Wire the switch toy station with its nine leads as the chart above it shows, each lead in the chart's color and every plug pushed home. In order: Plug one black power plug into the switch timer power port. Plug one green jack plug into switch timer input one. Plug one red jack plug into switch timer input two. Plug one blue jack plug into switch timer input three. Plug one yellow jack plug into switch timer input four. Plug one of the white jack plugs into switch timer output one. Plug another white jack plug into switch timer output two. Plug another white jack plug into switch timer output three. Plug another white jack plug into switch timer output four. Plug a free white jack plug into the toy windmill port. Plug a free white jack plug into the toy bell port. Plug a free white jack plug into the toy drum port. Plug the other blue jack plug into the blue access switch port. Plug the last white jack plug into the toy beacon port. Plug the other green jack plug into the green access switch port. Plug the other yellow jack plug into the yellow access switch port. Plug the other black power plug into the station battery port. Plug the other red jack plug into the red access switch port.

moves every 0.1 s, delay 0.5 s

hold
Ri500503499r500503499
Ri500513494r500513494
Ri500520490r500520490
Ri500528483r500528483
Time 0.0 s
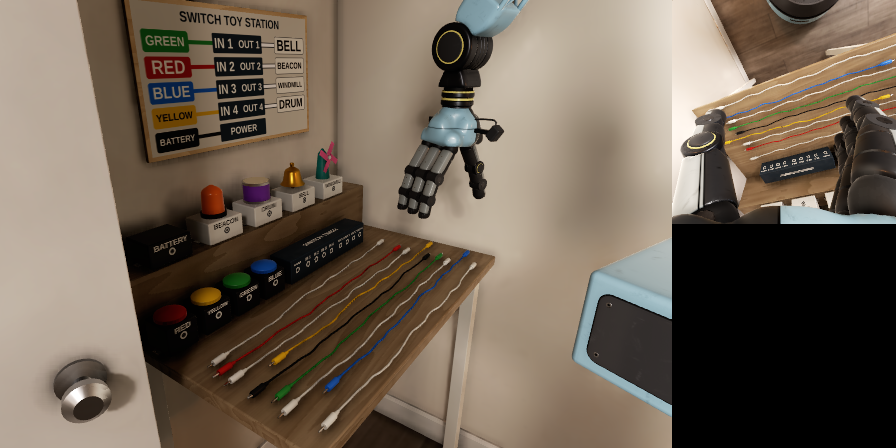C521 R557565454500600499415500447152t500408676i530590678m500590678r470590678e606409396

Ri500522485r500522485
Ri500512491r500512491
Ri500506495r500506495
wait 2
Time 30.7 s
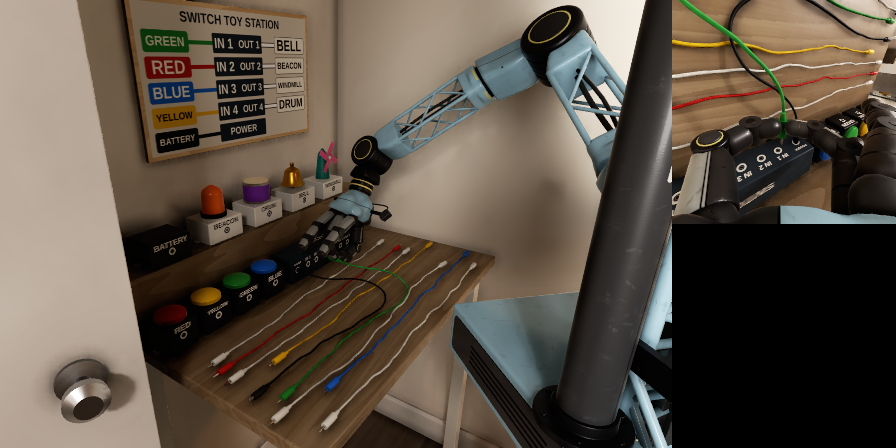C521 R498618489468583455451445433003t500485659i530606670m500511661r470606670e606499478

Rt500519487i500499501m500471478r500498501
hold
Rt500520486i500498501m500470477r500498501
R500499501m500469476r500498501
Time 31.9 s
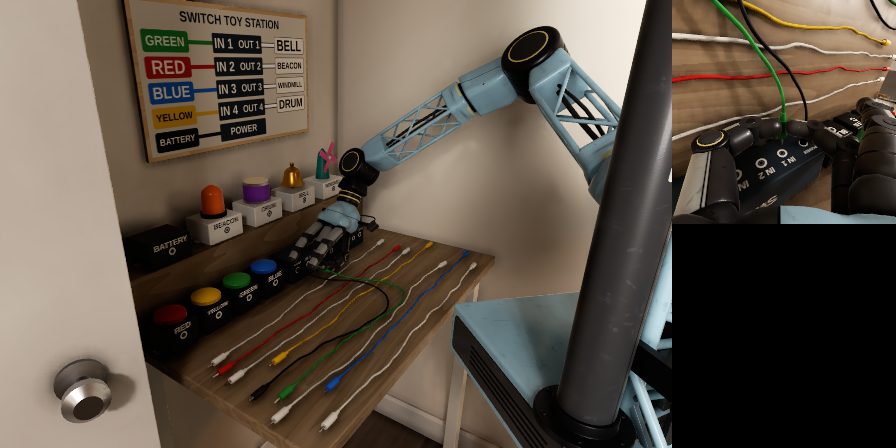C521 R492624492468583455452445432003t500485659i530601673m500511661r470600673e602504481

R496500503
R497500502t500524482i500498501m500464470r500498501
Rt500524481i500497501m500463468r500498501
hold
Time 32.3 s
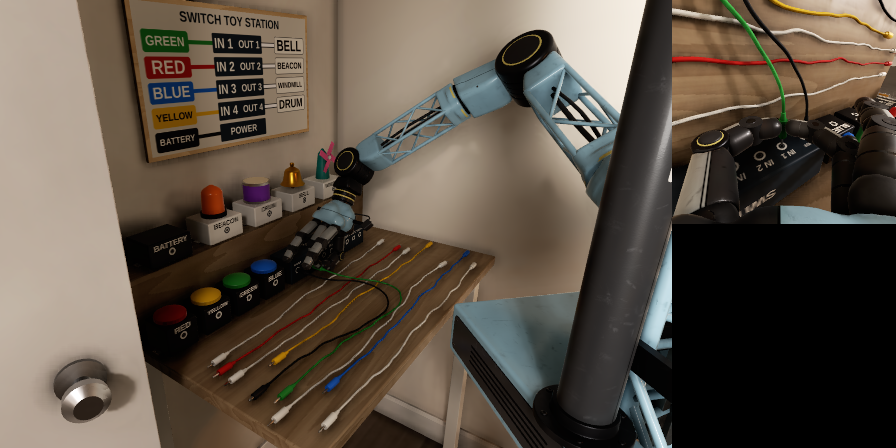C521 R490624493468583455452445432003t500485659i530599674m500511661r470599674e600505481

hold
R497500502r500498501
R495499504
R492499505
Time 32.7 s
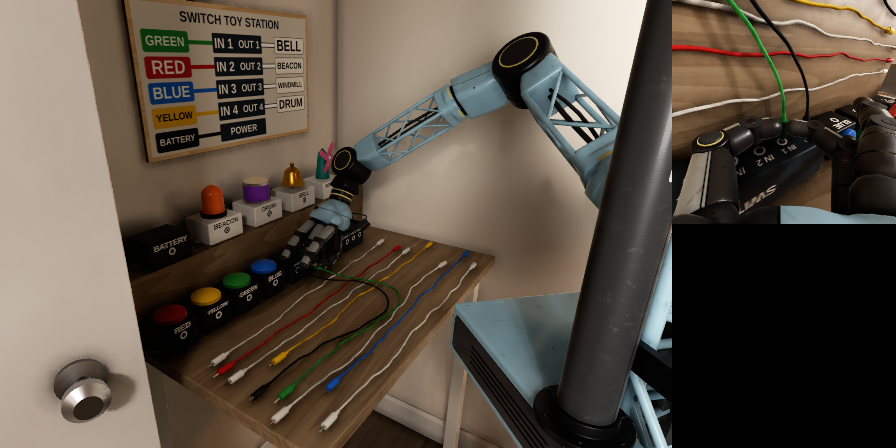C521 R488624494468583455452445432003t500485659i530598675m500511661r470597675e599506481

R491500506500500500500
hold
hold
R497500502
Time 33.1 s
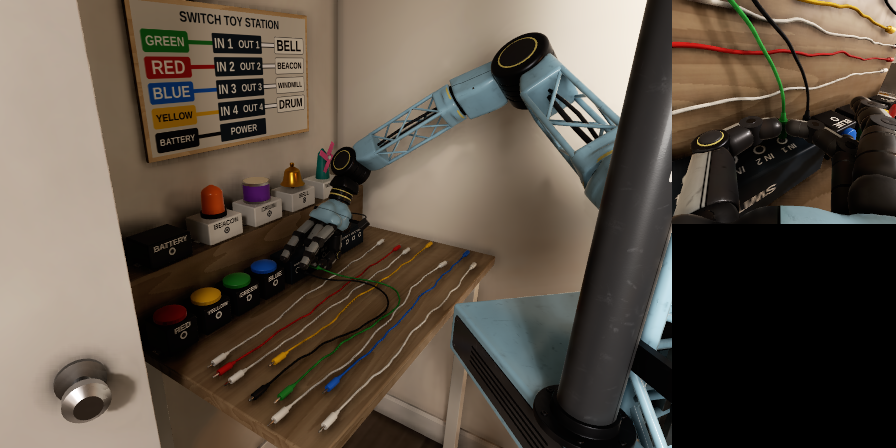C521 R488624495468583455452445432003t500485659i530595676m500511661r470595676e598506481

R498500501
hold
hold
R499500500t500513492m500479487
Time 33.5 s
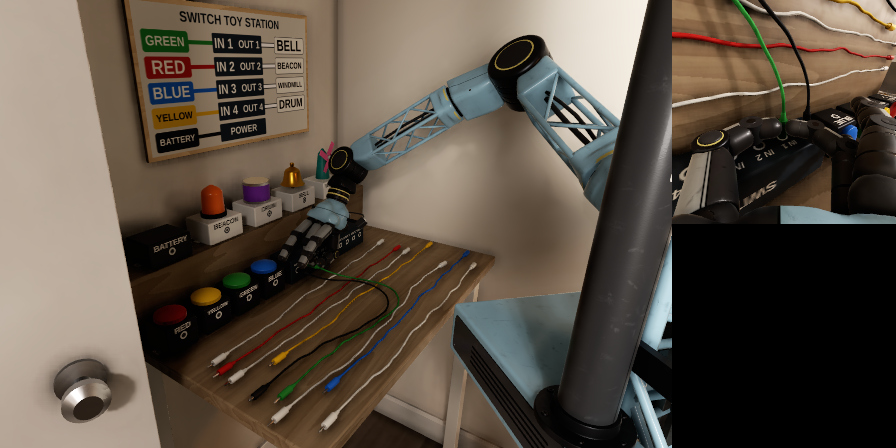C521 R486624496468583455452445432003t500485659i530595676m500511661r470595676e597507482

R500500500t500501500m500499500
Rt500499500m500501500
hold
Rt500498500m500501500
Rt500498500m500502500
Rt500494500i500502499m500506500r500502499
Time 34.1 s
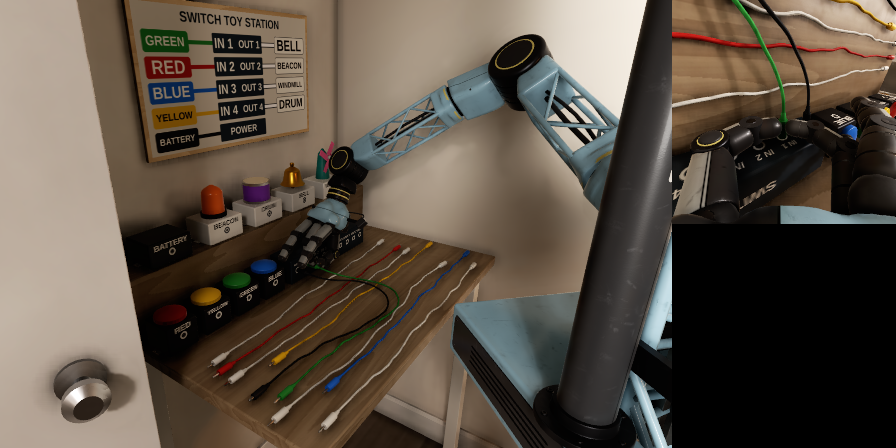C521 R487624496468583455452445432003t500485659i530595676m500511661r470595676e597507482

Rt500491499i500514493m500509499r500515492
Rt500494499i500520489m500506499r500517491
Rt500498499r500516490
Rt500501500i500515489r500515490
Ri500511491r500513491
R500499500t500499500i500509493m500501500r500509493
